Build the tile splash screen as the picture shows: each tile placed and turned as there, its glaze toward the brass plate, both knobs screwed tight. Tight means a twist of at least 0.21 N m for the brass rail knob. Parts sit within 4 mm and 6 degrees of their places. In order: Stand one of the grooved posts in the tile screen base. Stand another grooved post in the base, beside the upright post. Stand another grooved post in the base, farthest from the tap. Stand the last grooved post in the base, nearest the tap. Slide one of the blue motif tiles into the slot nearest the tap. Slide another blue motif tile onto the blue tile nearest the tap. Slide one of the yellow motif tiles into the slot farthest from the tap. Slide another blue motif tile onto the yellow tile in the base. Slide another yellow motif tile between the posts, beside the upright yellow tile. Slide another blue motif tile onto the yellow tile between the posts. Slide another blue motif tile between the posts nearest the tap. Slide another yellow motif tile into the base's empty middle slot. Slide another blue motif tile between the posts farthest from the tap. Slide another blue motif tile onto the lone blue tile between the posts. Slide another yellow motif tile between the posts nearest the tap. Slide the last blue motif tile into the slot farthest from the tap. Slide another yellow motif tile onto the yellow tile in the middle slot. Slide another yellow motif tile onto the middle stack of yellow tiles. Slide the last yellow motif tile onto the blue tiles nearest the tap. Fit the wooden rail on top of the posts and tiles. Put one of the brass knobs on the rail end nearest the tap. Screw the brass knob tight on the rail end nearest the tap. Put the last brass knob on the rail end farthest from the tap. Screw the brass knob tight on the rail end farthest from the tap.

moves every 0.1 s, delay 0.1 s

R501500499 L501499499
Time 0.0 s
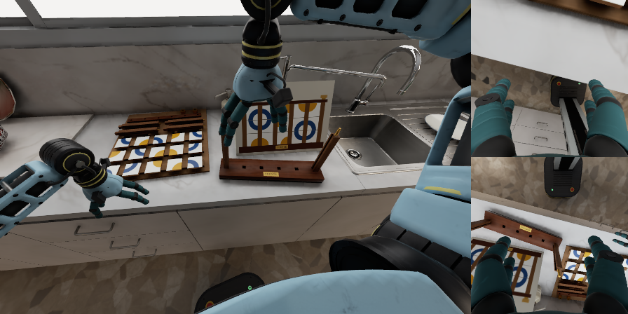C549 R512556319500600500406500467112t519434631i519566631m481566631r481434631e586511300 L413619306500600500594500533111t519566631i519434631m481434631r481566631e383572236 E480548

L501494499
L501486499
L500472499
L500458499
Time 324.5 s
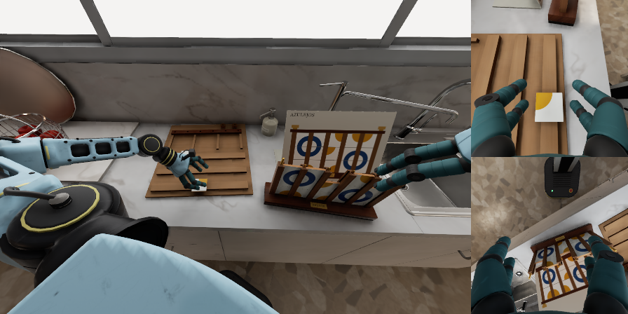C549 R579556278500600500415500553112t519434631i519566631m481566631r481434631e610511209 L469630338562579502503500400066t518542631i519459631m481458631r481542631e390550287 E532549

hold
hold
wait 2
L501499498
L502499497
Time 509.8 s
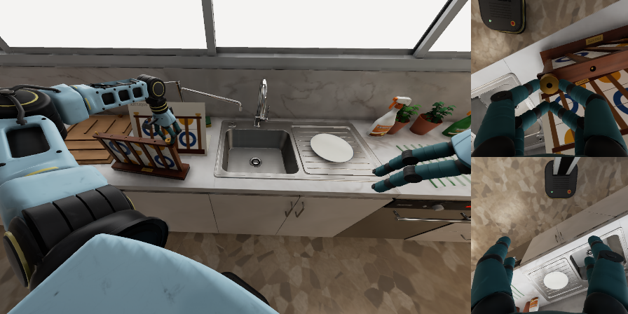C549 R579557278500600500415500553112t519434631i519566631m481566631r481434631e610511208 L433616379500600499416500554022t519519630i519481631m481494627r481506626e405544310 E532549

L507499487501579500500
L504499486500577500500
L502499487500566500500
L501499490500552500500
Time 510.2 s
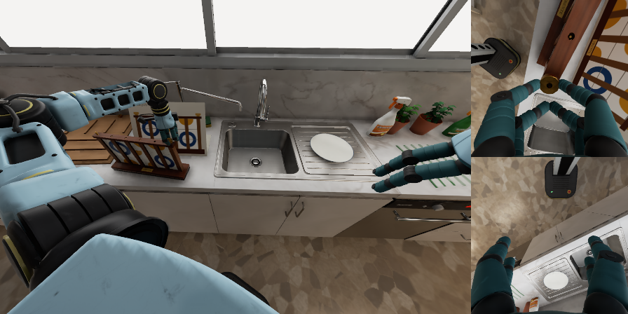C549 R579557278500600500415500553112t519434631i519566631m481566631r481434631e610511208 L435616376500600500486500599022t519519631i519481631m481494627r481506626e402547308 E532549

L500499493500533500500
hold
hold
hold
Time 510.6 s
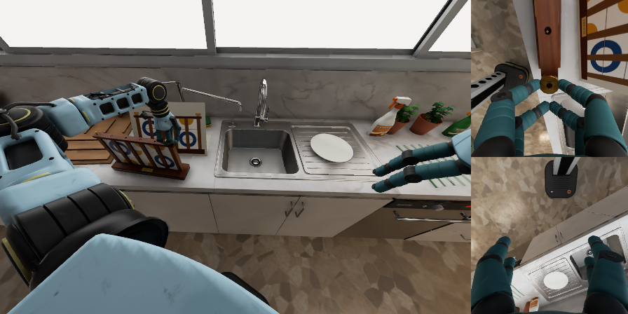C549 R579557278500600500415500553112t519434631i519566631m481566631r481434631e610511208 L435616375500600500523500597022t519519631i519481631m481494627r481506626e401551307 E532549

Li500520492
hold
Lt500494498i500511497m500503499r500497499
L500499498500499500500t500499500i500499500m500501500r500501500
L500498498500498500500t500502500i500498500m500498500r500502500
L500498498500497500500t500504500i500496500m500496500r500504500
L501497499500492500500t500510500i500491500m500485502r500513502
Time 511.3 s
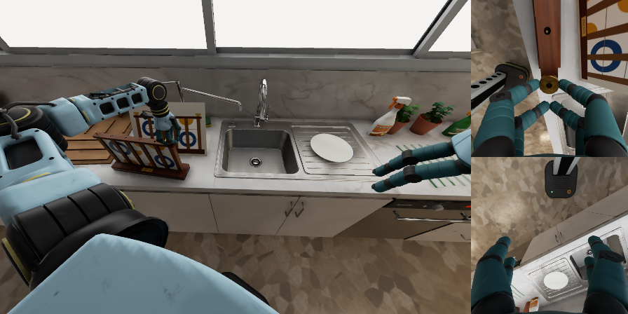C549 R579557278500600500415500553112t519434631i519566631m481566631r481434631e610511208 L435616375500600500522500597026t519521631i519478631m481493627r481508627e401551307 E532549

L501496500500486500500t500510500m500483503r500516503
L501495502500475500500t500505500i500495500m500484503r500515503
L500494504500463500500m500490502r500510502
L499495506500450500500m500494501r500506501
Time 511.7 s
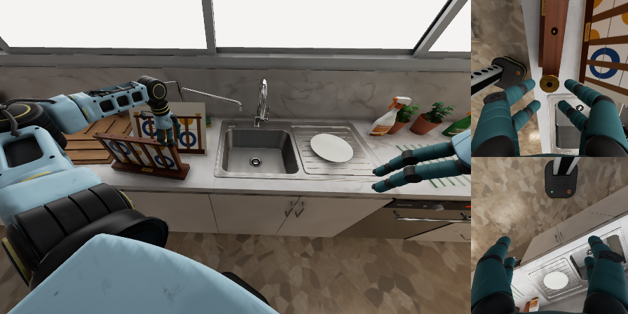C549 R579557278500600500415500553112t519434631i519566631m481566631r481434631e610511208 L435615375500600500505500600042t519530631i519471631m481476630r481523630e402549307 E532549

L497496507501439500500r500504501e507488507
L495498508500431500500e508490508
L493498507500427500500
L492499506500425500500m500499501
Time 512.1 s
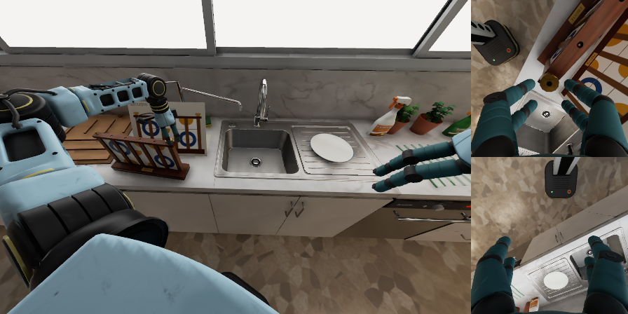C549 R579557278500600500415500553112t519434631i519566631m481566631r481434631e610511208 L434614378500600499443500582042t519529631i519471631m481473631r481528631e403545309 E532549

L490499504500424500500
L489499502500424500500
L488498500500424500500
L488498497500424500500
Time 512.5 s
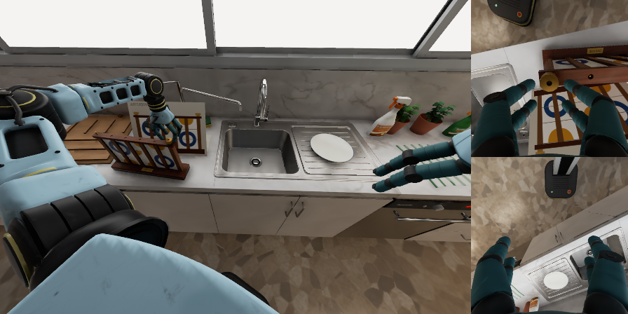C549 R579557278500600500415500553112t519434631i519566631m481566631r481434631e610511208 L432614380500600499403500524042t519529631i519471631m481472631r481528631e404544310 E532549

L489499494500424500500
L490499491500424500500
L491499490500424500500
L493499488500424500500
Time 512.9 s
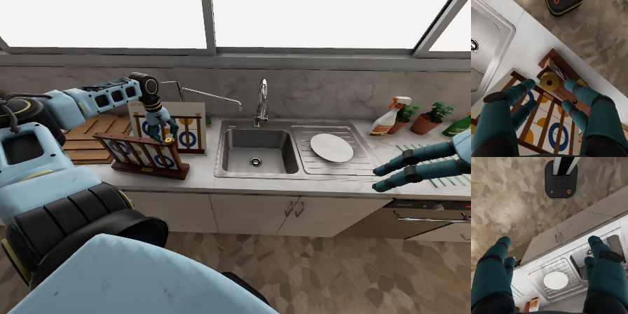C549 R579557278500600500415500553112t519434631i519566631m481566631r481434631e610511208 L428614379501600500423500436042t519529631i519471631m481472631r481528631e402547308 E532549

L495500487500424500500e492533489
L498500486500424500500e494531489
L499500485499424500500e496526490
L502499485499424500500e497521491
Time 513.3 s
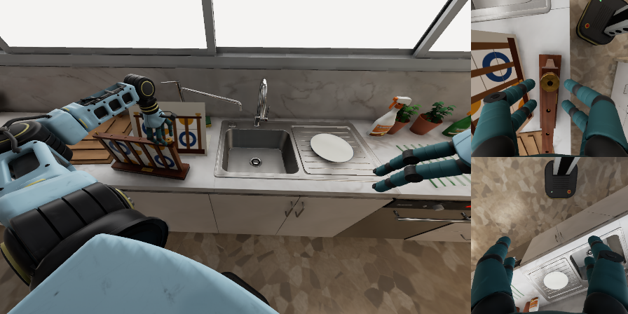C549 R579557278500600500415500553112t519434631i519566631m481566631r481434631e610511208 L426614376501600500495500400042t519529631i519471631m481472631r481528631e399558304 E532549

L504499486500424500500e498518492
L507499488500424500500e499514494
L509499490500424500500
L510499492500424500500
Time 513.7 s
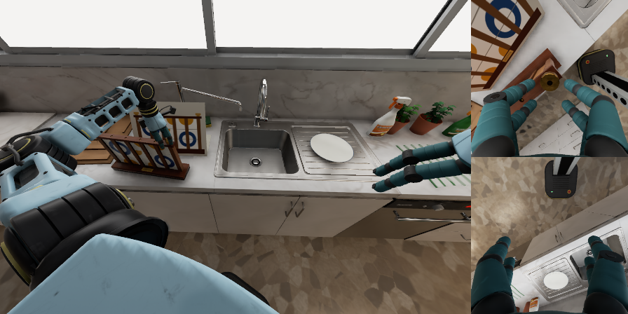C549 R579557278500600500415500553112t519434631i519566631m481566631r481434631e610511208 L427614373501600500563500422042t519529631i519471631m481472631r481528631e398565301 E532549

L511500494500424500500
L512501496500424500500
L513502499500424500500e503493507
L511503500500431500500e502491506
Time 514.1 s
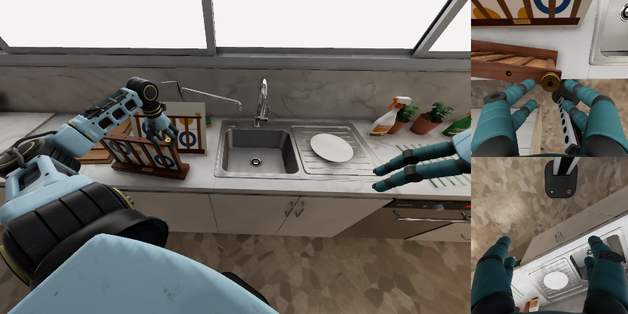C549 R579557278500600500415500553112t519434631i519566631m481566631r481434631e610511208 L431615371500600501600500504042t519529631i519471631m481472631r481528631e399567301 E532549

L509503501500442500500
L506502501500459499500
L503501500500476499500
hold
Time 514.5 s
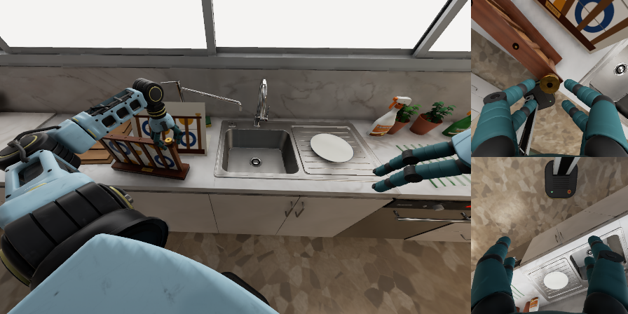C549 R579557278500600500415500553112t519434631i519566631m481566631r481434631e610511208 L434616372500600500579500561042t519529631i519471631m481472631r481528631e399565303 E532549

hold
hold
hold
L501499498t500495500i500506500m500507500r500494500
L501499498501502500500t500488500i500512500m500512500r500488500
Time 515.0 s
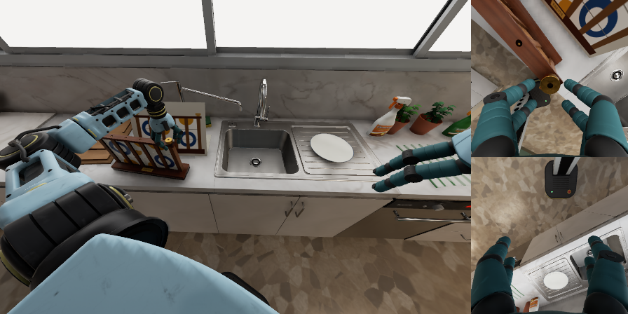C549 R579557278500600500415500553112t519434631i519566631m481566631r481434631e610511208 L434616372500600500576500565042t519529631i519471631m481472631r481528631e400565303 E532549

L500499498501503500500i500512499
L500499498500507500500t500498500i500505499m500505499r500496500
L498499497500515501500t500495498i500510496m500510496r500492497
L496499496500527501500t500490496i500517493m500516493r500486494
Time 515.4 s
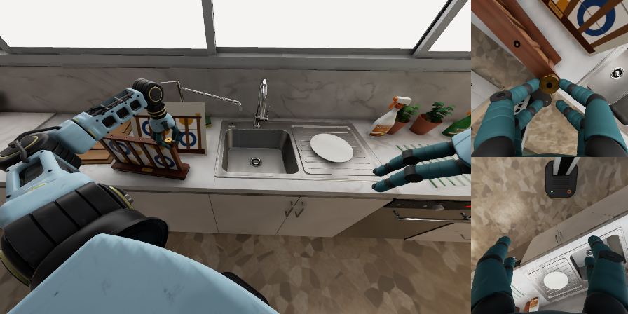C549 R579557278500600500415500553112t519434631i519566631m481566631r481434631e610511208 L434616372500600500578500563025t519520631i519479631m481482631r481518631e400565303 E532549

L493499495500545500500t500488496i500519493m500517493r500484493
L491499495500561500500t500487496i500520493m500513495r500487495
L489499497500572500500
L488499499501577500500i500520493m500506498e497499496
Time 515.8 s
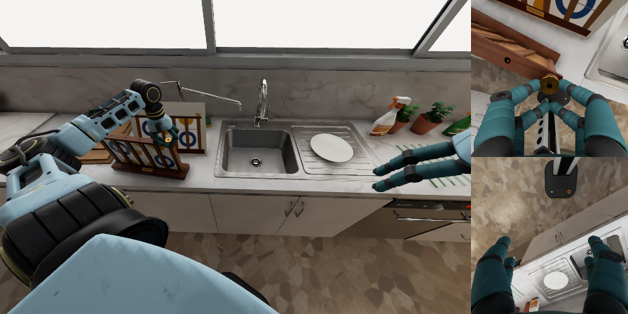C549 R579557278500600500415500553112t519434631i519566631m481566631r481434631e610511208 L432616371500600500598500518022t519519630i519481631m481495626r481507626e399567302 E532549

L488499501501579500500
L488499504500579500500
L490499506500580501500
L492499508500580501500
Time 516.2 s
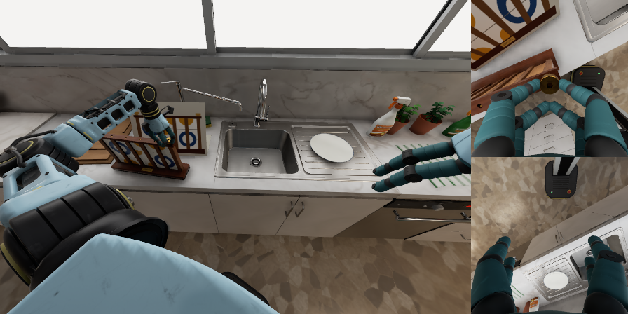C549 R579557278500600500415500553112t519434631i519566631m481566631r481434631e610511208 L428616372501600500578499437022t519519631i519481631m481495627r481507627e399566301 E532549

L495499510501580500500
L497499511500579500500
L500499511500579500500
L502499511501579500500e507455515
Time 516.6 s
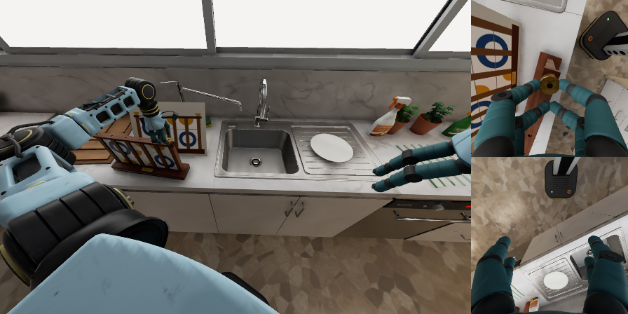C549 R579557278500600500415500553112t519434631i519566631m481566631r481434631e610511208 L426616375501600500513500401022t519519631i519481631m481495627r481507627e399561303 E532549

L505498510501580500500e511457515
L508498509501580500500e513465514
L510499507501580500500e513475513
L511499505500580500500
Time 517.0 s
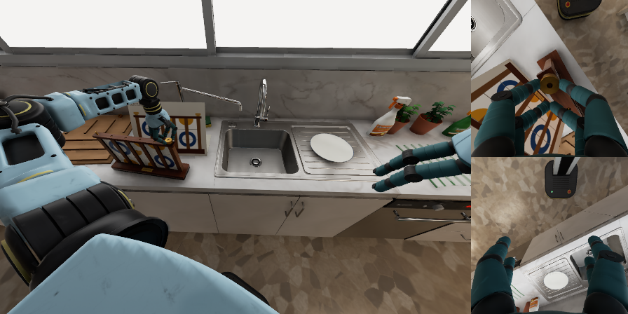C549 R579557278500600500415500553112t519434631i519566631m481566631r481434631e609511208 L428616379500600499425500433022t519519631i519481631m481495627r481507627e402548308 E532549

L512499502500580500500
L513499499500580500500
L513499497500579500500
L512499494500579500500
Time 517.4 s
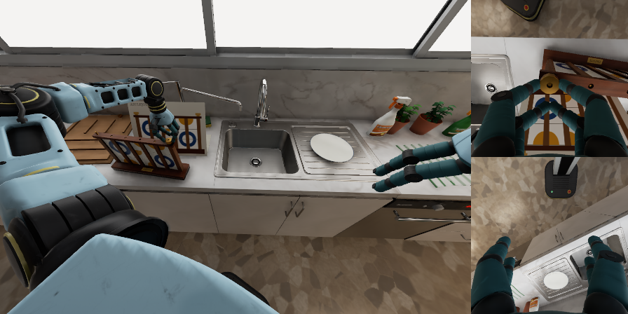C549 R579557278500600500415500553112t519434631i519566631m481566631r481434631e609511208 L431616380500600499400500503022t519519631i519481631m481495627r481507627e405543311 E532549

L511499491500579500500
L509499490500580500500
L507499488500580500500
L504499487500578500500
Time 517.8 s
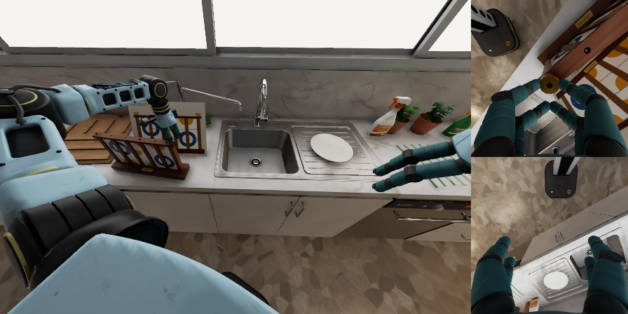C549 R579557278500600500415500553112t519434631i519566631m481566631r481434631e610511208 L435616378499600499447500585022t519519631i519481631m481495627r481507627e405544310 E532549

L502499488500566500500
L501499490500552500500
L500499493500533500500
hold
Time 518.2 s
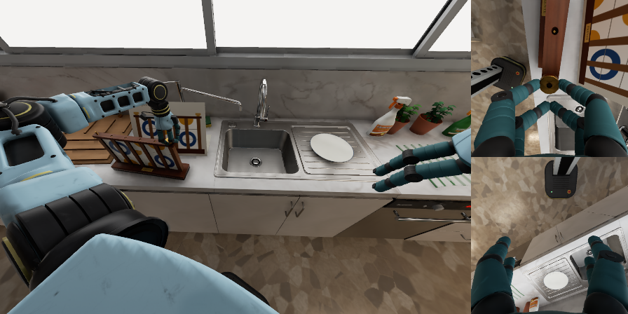C549 R579557278500600500415500553112t519434631i519566631m481566631r481434631e610511208 L435616375499600500514500599022t519519631i519481631m481495627r481507627e402549308 E532549

hold
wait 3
Lt500494498i500511496m500503498r500497498
L501499499500499500500t500499500i500499500m500499500r500499500
L501498499500497500500t500502500i500498500m500498500r500502500
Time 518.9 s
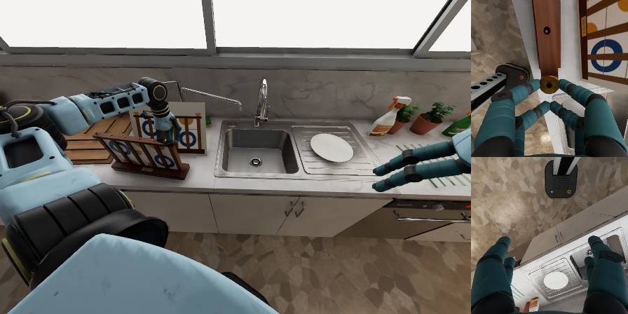C549 R579557278500600500415500553112t519434631i519566631m481566631r481434631e610511208 L435616375499600500524500597022t519519631i519480631m481495627r481507627e401550307 E532549

L501498499500495500500t500504500i500496500m500496500r500504500
L500496499501489500500t500511500i500491500m500485502r500514502
L500495501501481500500t500509500i500491499m500483503r500516503
L500494503501469500500t500505500i500495499m500484503r500515503
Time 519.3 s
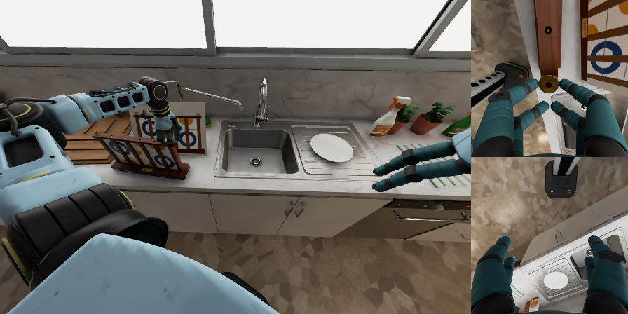C549 R579557278500600500415500553112t519434631i519566631m481566631r481434631e610511208 L436616375499600499520501598029t519522631i519477631m481492627r481510627e402549307 E532549

L499495505500457500500i500499500m500490502r500510502
L498496507500444499500i500501500m500494501r500506501
L497497508500434500500t499499500m500496501
L495498508500428500500
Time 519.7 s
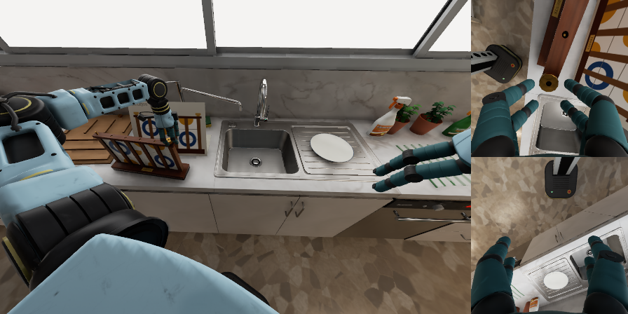C549 R579557278500600500415500553112t519434631i519566631m481566631r481434631e610511208 L435615377499600500478500598042t519529631i519471631m481474630r481526630e403546309 E532549

L493498507500426500500
L491498505501425500500e503498503
L489498503501424500500
L488499500500424500500
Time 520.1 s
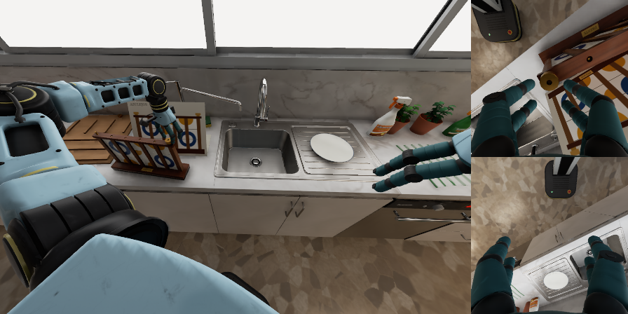C549 R579557278500600500415500553112t519434631i519566631m481566631r481434631e609511208 L433614380500600499415500553041t518528631i519471631m481472631r481528631e405542310 E532549

L488499498500424500500
L488499495500424500500
L489498493500424500500
L490499490500424500500
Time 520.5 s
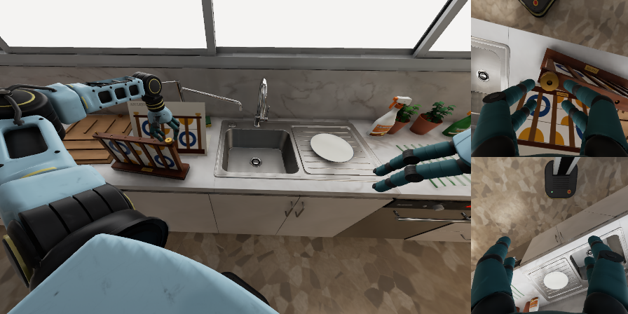C549 R579556278500600500415500553112t519434631i519566631m481566631r481434631e610511208 L430614380500600499404500473041t518528631i519471631m481472631r481528631e404544309 E532549

L492499489500424500500
L494500487500424500500e490537489
L497499486500424500500e492540487
L499500485500424500500e494534488
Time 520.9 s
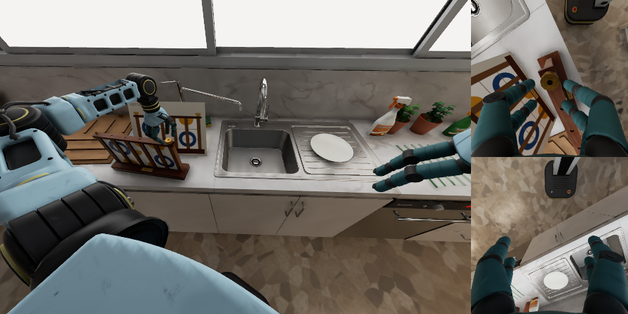C549 R579556278500600500415500553112t519434631i519566631m481566631r481434631e610511208 L427614378501600500455500411041t518528631i519471631m481472631r481528631e400552306 E532549

L500499485500424500500e497529491
L503499486500424500500
L505499487500424500500
L508499489500424500500
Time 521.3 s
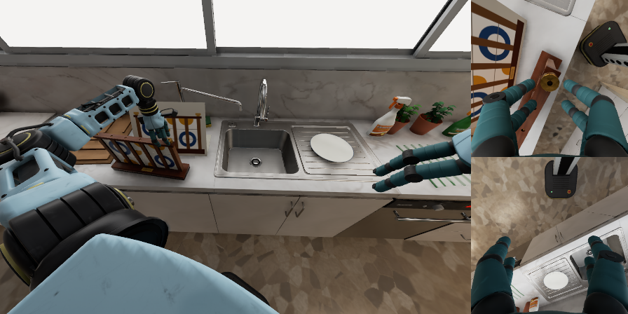C549 R579557278500600500415500553112t519434631i519566631m481566631r481434631e610511208 L427614374501600500536500407041t518528631i519471631m481472631r481528631e399563302 E532549

L509499491500424500500
L511500493500424500500e501502501
L512501495500424500500
L513501497500424500500
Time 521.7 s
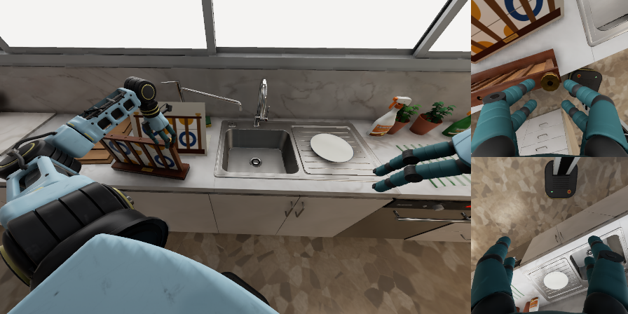C549 R579557278500600500415500553112t519434631i519566631m481566631r481434631e610511208 L429614371500600501593500463041t518528631i519471631m481472631r481528631e399568301 E532549

L512502500500426500500
L510503501500436500500
L507503501500450500500
L504502500500468500500
